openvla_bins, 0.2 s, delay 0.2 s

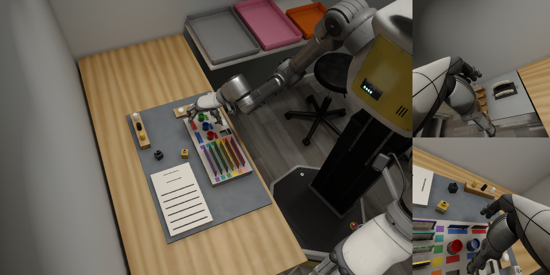R -5 -68 1300, -2 55 84, -98 -16 8, 104, tips 9 -10 133, 25 112 135, 7 112 135, -11 44 71. L 232 225 574, 0 57 82, 81 -48 34, 104, tips 9 10 133, 25 -112 135, 7 -113 135, -11 -113 131. Base. Camera 1156, 0 -57 -82

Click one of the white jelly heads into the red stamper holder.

115 115 137 126 133 135 207 129 132 128 128 122 128 128 122 128 128 128 128 128 128 128 128 128 128 255 128 128 128 128 128 128 128 128 128 128 128 128 128 128 128
